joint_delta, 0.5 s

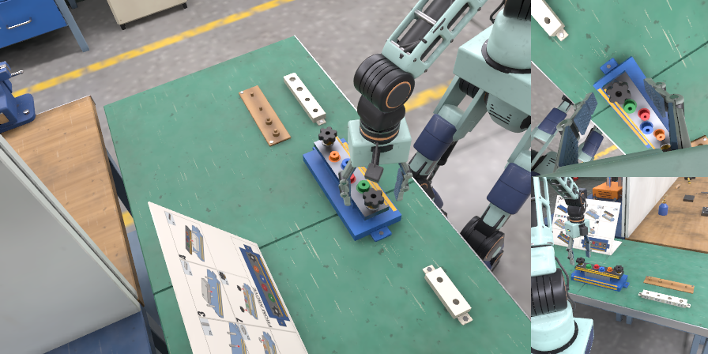R joints -25 31 -25 101 16 51 118, 525 47 102, 0 0 -100, 82 -58 0, 87. Torso joints 328. Camera 927 397 841, -28 -56 -78, -79 59 -13

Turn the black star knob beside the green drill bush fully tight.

R495486494493493520507503
